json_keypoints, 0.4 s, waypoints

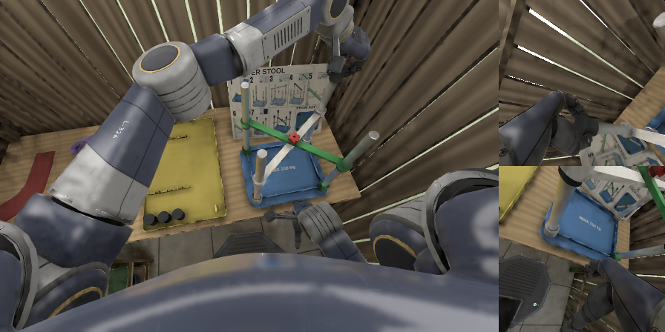R 167 -170 926, -40 2 -92, 88 -26 -39, 96, tips 15 -12 123, 21 106 124, 4 106 125, -13 107 122, -28 104 102. L 540 -313 1198, 34 -8 -94, 6 100 -6, 29, tips 15 -24 124, 24 -67 125, 6 -68 125, -10 -43 57, -22 -42 52. Base. Head -6 64. Camera 94 -9 1564, 43 -5 -90, -11 -99 0
{"right": {"points": [214.8, -171.9, 1036.4, 115.7, -154.9, 948.9, 218.3, -184.8, 903.7], "thumb": [14.9, -12.0, 123.1], "index": [21.1, 105.6, 124.2], "middle": [3.9, 106.3, 125.3], "ring": [-12.5, 106.7, 121.6], "little": [-28.1, 104.4, 102.2]}, "left": {"points": [499.4, -303.2, 1310.5, 541.6, -288.6, 1196.5, 538.5, -336.9, 1199.5], "thumb": [15.0, -23.7, 124.0], "index": [23.7, -66.8, 125.2], "middle": [6.2, -67.6, 125.1], "ring": [-10.2, -43.0, 56.9], "little": [-22.1, -41.8, 51.6]}, "base": [0.0, 0.0, 0.000], "head": [-0.108, 1.116]}

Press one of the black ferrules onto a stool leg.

{"right": {"points": [214.4, -171.4, 1036.6, 115.3, -154.4, 949.1, 217.9, -184.3, 903.9]}, "left": {"points": [498.8, -302.1, 1292.9, 540.6, -295.2, 1179.4, 538.5, -328.2, 1181.5], "thumb": [18.9, -61.5, 108.3], "index": [21.5, -46.9, 118.3], "middle": [5.3, -47.7, 117.2], "ring": [-10.2, -43.2, 55.4], "little": [-21.3, -41.3, 51.2]}, "head": [-0.106, 1.114]}
